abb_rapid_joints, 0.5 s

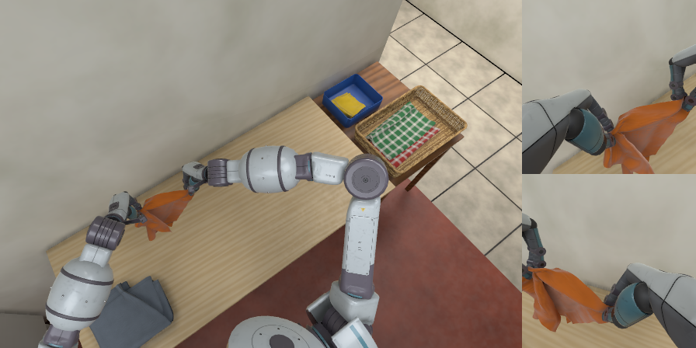R joints 170 34 -132 104 103 -38 74, 778 -41 367, -4 40 -92, 100 -2 -5, 0, tips 21 49 154, 31 64 155, 6 59 153. L joints 143 49 -91 102 83 -71 51, 792 158 406, 3 -13 -99, -99 13 -5, 0, tips 22 -50 153, 30 -66 155, 5 -60 154. Torso joints 380. Base. Camera 203 -25 1500, 38 -22 -90, -57 -82 -4
T_ROB_R: MoveAbsJ [169.6,34.0,-131.9,104.5,102.9,-38.1,73.9], vmax, fine, tool0;
T_ROB_R: g_MoveTo 0.0;
T_ROB_R: Set_thumb [21.3,48.8,154.0];
T_ROB_R: Set_index [31.0,63.7,155.3];
T_ROB_R: Set_middle [6.3,58.6,153.0];
T_ROB_L: MoveAbsJ [143.4,49.3,-90.5,101.8,82.8,-70.8,50.6], vmax, fine, tool0;
T_ROB_L: g_MoveTo 0.0;
T_ROB_L: Set_thumb [21.7,-50.1,153.1];
T_ROB_L: Set_index [30.2,-66.1,155.0];
T_ROB_L: Set_middle [4.7,-60.1,154.3];
Set_torso [380.0];
Set_base [0.0,0.0,0.0];

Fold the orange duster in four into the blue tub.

T_ROB_R: MoveAbsJ [168.3,32.6,-125.5,102.2,97.2,-50.2,70.9], vmax, fine, tool0;
T_ROB_R: g_MoveTo 0.5;
T_ROB_R: Set_thumb [25.8,87.8,135.3];
T_ROB_R: Set_index [27.8,36.0,141.6];
T_ROB_R: Set_middle [7.5,48.9,147.3];
T_ROB_L: MoveAbsJ [143.5,49.4,-91.0,101.5,84.0,-72.9,52.7], vmax, fine, tool0;
T_ROB_L: g_MoveTo 0.5;
T_ROB_L: Set_thumb [26.0,-85.7,136.2];
T_ROB_L: Set_index [28.9,-41.7,143.5];
T_ROB_L: Set_middle [6.8,-48.1,147.7];
Set_base [0.0,0.1,0.0];
